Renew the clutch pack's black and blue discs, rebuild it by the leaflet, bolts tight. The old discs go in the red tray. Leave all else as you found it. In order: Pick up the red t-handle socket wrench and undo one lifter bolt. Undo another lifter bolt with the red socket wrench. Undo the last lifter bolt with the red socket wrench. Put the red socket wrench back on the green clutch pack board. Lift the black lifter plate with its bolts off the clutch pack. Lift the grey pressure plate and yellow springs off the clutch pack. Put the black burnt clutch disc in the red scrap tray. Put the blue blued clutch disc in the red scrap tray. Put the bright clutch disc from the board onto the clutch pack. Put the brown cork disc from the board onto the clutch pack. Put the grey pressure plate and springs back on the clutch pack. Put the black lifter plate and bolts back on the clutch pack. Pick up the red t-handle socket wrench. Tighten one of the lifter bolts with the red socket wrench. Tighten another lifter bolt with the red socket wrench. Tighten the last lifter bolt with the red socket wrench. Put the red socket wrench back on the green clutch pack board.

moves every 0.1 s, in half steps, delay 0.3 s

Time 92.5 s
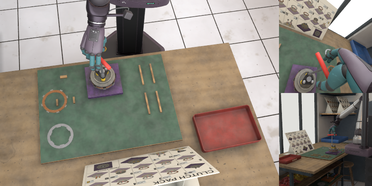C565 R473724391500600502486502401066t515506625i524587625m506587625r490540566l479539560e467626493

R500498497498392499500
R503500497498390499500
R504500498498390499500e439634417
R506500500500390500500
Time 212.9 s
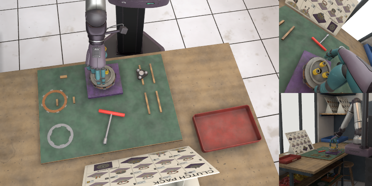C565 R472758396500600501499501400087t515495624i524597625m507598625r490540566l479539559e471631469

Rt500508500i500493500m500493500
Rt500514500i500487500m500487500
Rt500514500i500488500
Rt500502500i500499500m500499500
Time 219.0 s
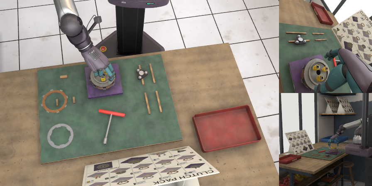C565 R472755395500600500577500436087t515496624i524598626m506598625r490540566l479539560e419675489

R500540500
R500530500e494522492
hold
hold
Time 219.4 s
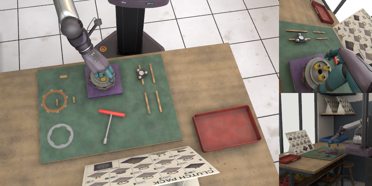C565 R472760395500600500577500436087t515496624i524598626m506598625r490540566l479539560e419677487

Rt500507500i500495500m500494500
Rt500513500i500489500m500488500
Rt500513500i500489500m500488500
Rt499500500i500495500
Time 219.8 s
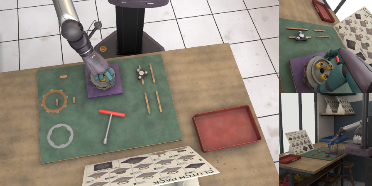C565 R472762395500600500577500436087t515496624i524598626m506598625r490540566l479539560e418679487

Rt500508501i499500500m500498500r500500499
Rt500516501i499497501m500496500r500500497l500500497
Rt501522500i499494501m500494500l501500497
Rt501520500i500492501m500492500r500500497
Rm500491499r500500497l501501497
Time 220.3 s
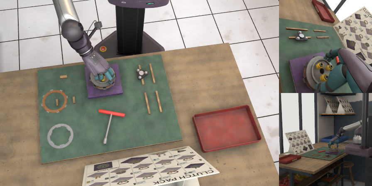C565 R472762395500600499577499436075t515501624i524591625m506591625r490540566l479539559e418679487

Rr500500497
Rr500500497
Ri499492500r500500497l500500498
hold
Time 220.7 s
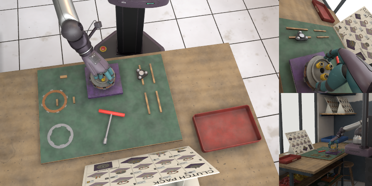C565 R472762395500600499577500436073t515503625i524592626m506592625r490540562l479540555e418679487

Rr500501497l500500498
hold
R502496501
R502492501r499501499l500501499
R502484501
R500478503
R500472503r500502499l500501499
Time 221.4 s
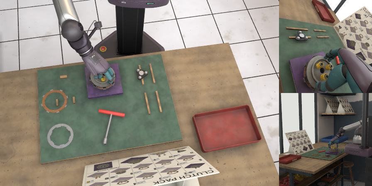C565 R472762395500600500577500436073t515503625i524592626m506592625r490541557l479540552e418679487

R503468503
R502466501
R502466501
R502466501
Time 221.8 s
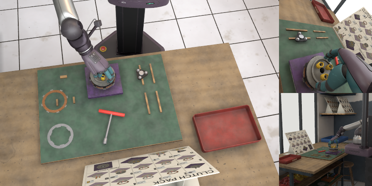C565 R472759395500600500577500436073t515503625i524592626m506592625r490542556l478541551e418678488

R502466501
R500472503
hold
R502490501
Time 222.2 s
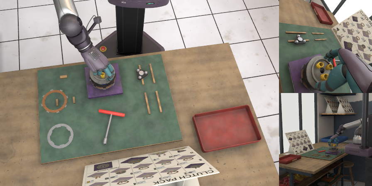C565 R472753395500600500577500436073t515503625i524592626m506592625r490543556l478542551e419675489

hold
hold
hold
R529498493
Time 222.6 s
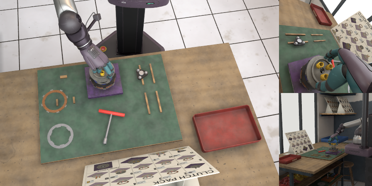C565 R472751395500600500577500436073t515503625i524592626m506592625r490543556l478542551e420674490

R560496485
R590496474e524474434
R605494468
R612496466500500500500
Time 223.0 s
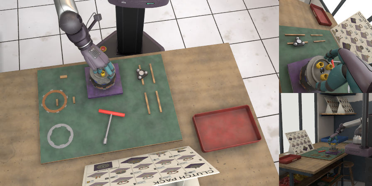C565 R474751394500600500577500436073t515503625i524592626m506592625r490543556l478542551e420673489

R612496466
R612494466
R612494466
R614494467e565470416
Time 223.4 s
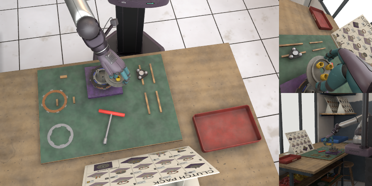C565 R490750389500600500577500436073t515503625i524592626m506592625r490543556l478542551e425668477

R612498466
R607510469
R595526470
R572548479
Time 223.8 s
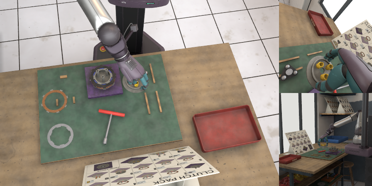C565 R509750383500600500577500436073t515503625i524592626m506592625r490543556l478542551e435662463

R548564486
R525576495500500500500
R511580499
R503572503
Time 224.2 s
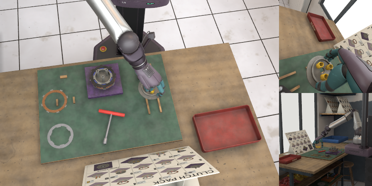C565 R523755378500600500577500436073t515503625i524592626m506592625r490543556l478542551e446660450

R499558502
R499540502
R499526502t500513500i499494501m500493500
Rt500504500i500498500m500498500
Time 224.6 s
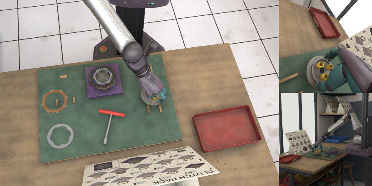C565 R526768378500600501577501436073t515503625i524592626m506592625r490543556l478542551e451663443

Rt500499500i500501500m500501500
R499500502t500497500i500503500m500503500
Rt500495500i500505500m500505500
Rt500495500i500505500m500505500r500498504l500498504
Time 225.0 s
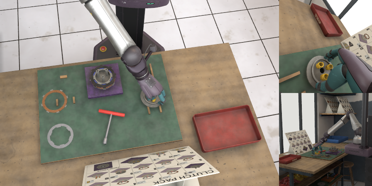C565 R526772378500600500577500436075t515502624i524592626m506592625r490543556l478542551e452665440

Ri500502500m500503500r500499504l500499503
Rr500498507l501498506
Rr500500504
Rr500500504l500500503
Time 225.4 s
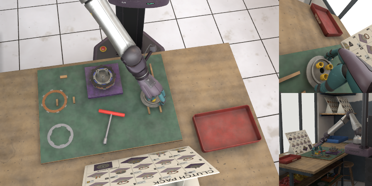C565 R526772378500600500577500436086t515497624i524598626m506598625r490542558l478541553e452666440

Rr500500502l500500502
Rr500500502l500500502
Rl501499502
Rr500499501
Rr500499501
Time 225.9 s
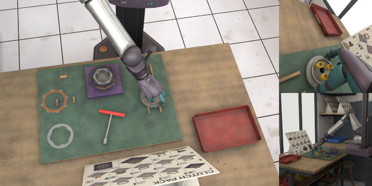C565 R525773378500600500577500436087t515496624i524598626m506598625r490541564l478540558e452666440

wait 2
R500468503e490492515
R500434503e484480528
R500396503e478466544
R500376503e478460552
R500378503e482464550
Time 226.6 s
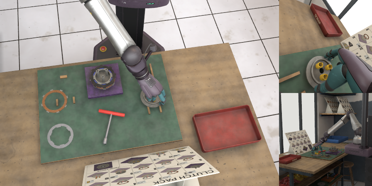C565 R526770378500600500577500436087t515496624i524598626m506598625r490540566l479539559e452665440

R500394503e487470541
R500430503
hold
hold
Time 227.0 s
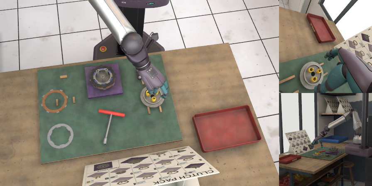C565 R526752378500600500577500436087t515496624i524598626m506598625r490540566l479539559e448659448

hold
hold
R499498502
hold
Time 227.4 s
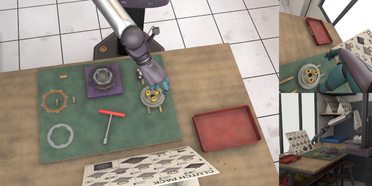C565 R526745378500600500577500436087t515496624i524598626m506598625r490540566l479539559e447657451

Rt500499500i500502499
Rt500491498i499511496m500506498r500500506l500500501
Rt497481493i498521490m499516494r498507527l500500515
Rt498474487i498527485m498526488r496544548l497520540
Rt501477485i498518488m498525486r497578536l492561539
Rt500486489i499512490r501581511l490581511
Rt501495494m499508494r498545494l491563488
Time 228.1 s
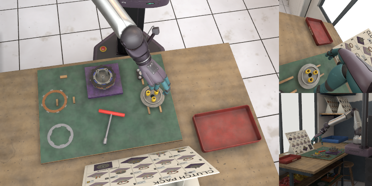C565 R526745378500600500577500436096t515487622i523608622m506604623r489540575l479538563e447657452

Rt500498497r500517493l499529483
Rt501499498r499508495l501509491
R486500507500502500500t501507507i500489510m500487510r500492508l504493507
R462502515498506499500t500512509m500487510r500490509
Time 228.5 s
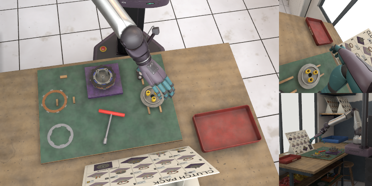C565 R526745378500600500577500436096t514464608i521629607m504630609r488624609l468618591e447657452

R423506527500512497500t500512509i500489509m500487509r500488509
R388510540500518497500t500509505i500494504r500495503
R361512548500522494500t500500502i500498501m500500499e428508604
R346514553500524494500t500499499i500496501m500499500e422518618
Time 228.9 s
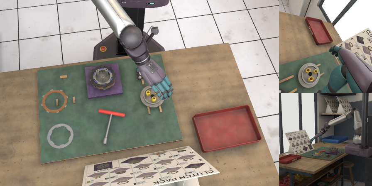C565 R524745378500600500576500435096t515470612i521622614m504621616r488621613l471616593e446656453

R342514555500526494500t500497498i500498501m500500501e424528624
R342514555501526496500t500500499i500499501e433532627
R358520551500524497500t500503502i500502500m500501500e445536613
R383532543500520497500t500506502i500499500m500498500e458538587
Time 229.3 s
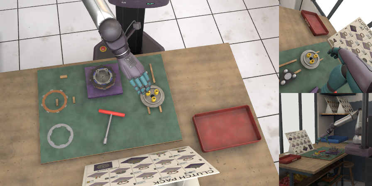C565 R500748386503600500567498426096t515476617i521615618m504616619r488616616l472613596e432658473

R419546531t500501500i500499500m500499500e470536551
R453560518501508498500t500502501i500498501e480532515
R481556507t500506503i500496502m500498501
Rt500513505i500493503m500496501
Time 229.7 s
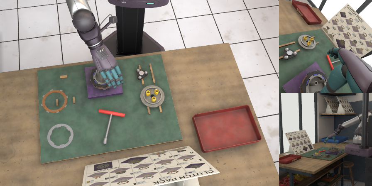C565 R480751393505600499558496418096t515478618i521615618m504616620r488616616l472613596e426663487

Rt500498499i500502499m500501500
R500504503t500494497
Ri500505498
hold
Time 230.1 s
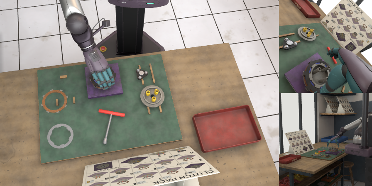C565 R474759395506600499555496416096t515485620i521610620m504613620r488616616l472613596e423667488

R502502501t500499500
R500514500
R498530499
R497534497
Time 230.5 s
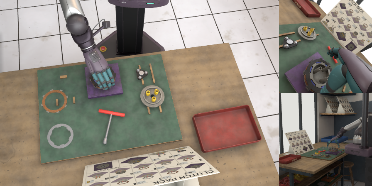C565 R474760395506600499555496416096t515479618i521615619m504615620r488616616l472613596e423667488

R498530499
R499518502
hold
hold
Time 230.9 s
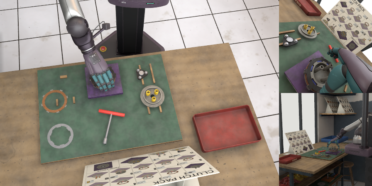C565 R473764395506600499555496416096t515479618i521615619m504615620r488616616l472613596e422669487

R502500501t500505503i500495503m500494504r500494504l500494504
Rt500511506i500489506m500488505r500488505l500490507
Rt500513506i500489506m500488505r500488504l500490506
Rt500512504i500489504m500488502r500489502l500491506
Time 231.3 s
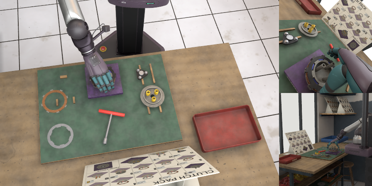C565 R473766395506600499555496416096t515479618i521615619m504615620r488616616l472613596e422670486

Rt500499499i500490502m500487501r500486501l500493504
Ri500490501m500488500r500491501l500496502
Rt500506502i500499501m500502500r500499500
Rt499514505i500500501m500504500r500499500
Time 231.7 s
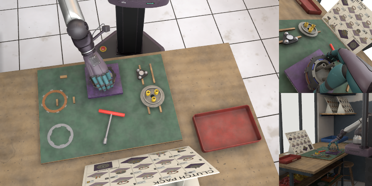C565 R473766395506600499555496416096t515486623i521603625m504602625r488603621l472602604e422670486

Rt499518505i500499501m500503500
Rm500499500r500499500
Rt499513503r501498501
Ri499495501r501497501
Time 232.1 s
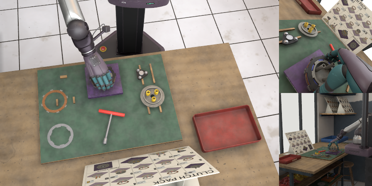C565 R473766394506600499555496416096t516486622i521601626m504601626r487600621l473594607e422670486

hold
Rt498512503r501497501
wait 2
R502498501r501498500
R502496501
R502494501
R502492501
R502490501
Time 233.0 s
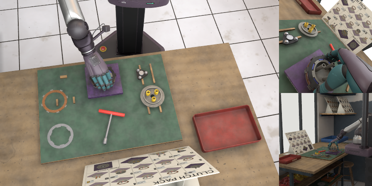C565 R473766395506600499555496416096t515487623i521601625m504601625r488602621l473594607e422670485

R502488501
R502482501
R502478501
R502468501
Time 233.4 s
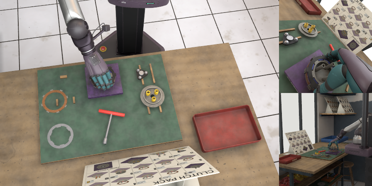C565 R473765395506600499555496416096t515488623i521601625m504601625r488602621l473594607e422669486

R502458501
R502450501
R502450501
R500464503
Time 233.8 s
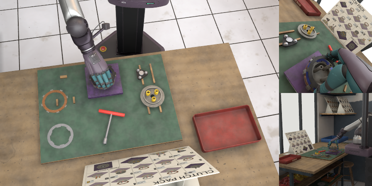C565 R473761395506600499555496416096t515488623i521602625m504602625r488602621l473594607e423667488

R500480503t501511503m500497500r500496501
hold
hold
R502498501
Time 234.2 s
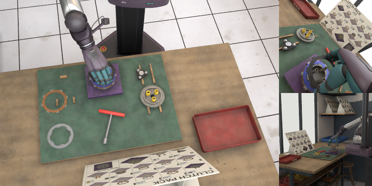C565 R473754394506600499555496416096t515488623i521602625m504602625r488602621l473594607e424665490

hold
R511492496500498500500
R526480491t498512503r501497501
R558476478499494502500e518482460
R596484460499490502500e532474422
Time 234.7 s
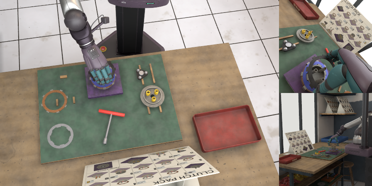C565 R473754395506600499555496416096t516488623i521602625m504601625r487602621l473594607e424665491

R627496448500486500500e546474390
R646504437500484500500r501498500e561474368
R653506435500484500500e572480365
R658506437499484502500e582486365
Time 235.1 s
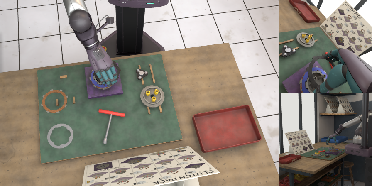C565 R483751390505600499558496418096t515488623i521602625m504601625r488602622l473594607e428661480

R658506437497484500500e590494371
R658506437498484499500e596502377
R656506435498484499500t500511503r500497501e598514384
R656506435498486499500e598524389
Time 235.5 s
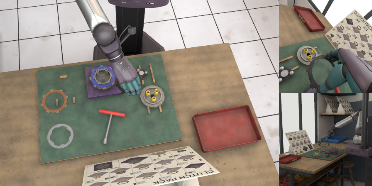C565 R504752381505600500564497423096t515488623i521602625m504602625r488603621l473595607e437659463

R658506437498484499500
R656506435497484500500
R655506437499484502500
R655506437499484502500
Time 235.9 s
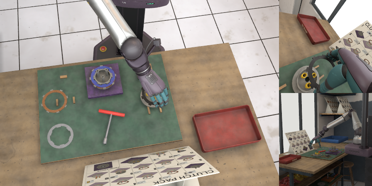C565 R533754368506600501571497430096t515488623i521602625m504602625r487603621l473595607e456662439

R655506437498484499500
R655506437498484499500e620580428
R647510440498486499500e621586440
R632514446498488499500
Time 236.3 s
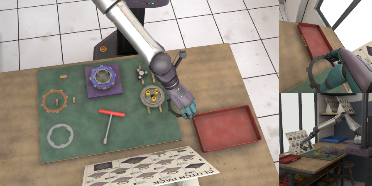C565 R559755357505600501578497437096t515488623i521602625m504602625r487602621l473595607e475671425

R600526459498490499500
R563540475
R532542487
R511530496
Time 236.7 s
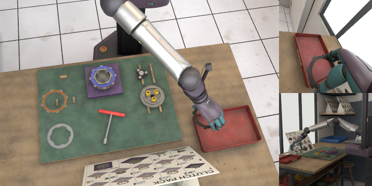C565 R580756348505600502582497443096t515488623i521602625m504602625r487602621l473595607e489681417

hold
hold
hold
hold
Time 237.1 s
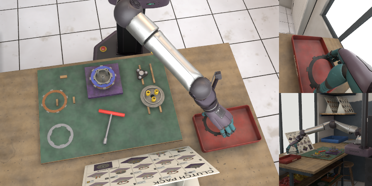C565 R589763345505600502584496445096t515488623i521602625m504602625r487602621l473595607e498689415

hold
R496498502
R494496500
hold
R496496502
hold
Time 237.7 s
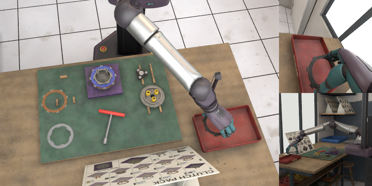C565 R589763345506600501584496445096t515488623i521602625m504602625r487602621l472596607e498689415

hold
R496520502
R496542502
R494560500
R494562500t501510503m500496501r501498500
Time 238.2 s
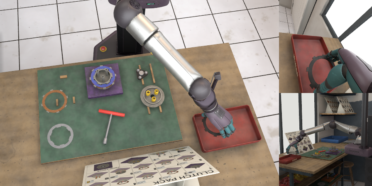C565 R588763345506600501584496445096t515488623i521602625m504602625r487602621l472596607e498689415

R496552502
R497538503
R497528503
R497522503t499508502i500496501m500497500l500501500
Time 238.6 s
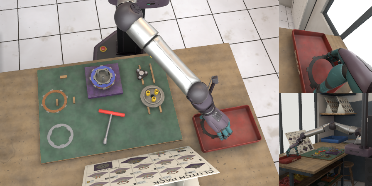C565 R588771344506600501584496445096t515488623i521602625m504602625r487602621l472596607e498694414

R497516500t500503501i500499500m500499500r500499500
Rt500499500i500501500m500501500r500501500
Rt500497499i500503499m500504500r500504500l500502499
R497500503t500495498i500505499m500506500l500504498
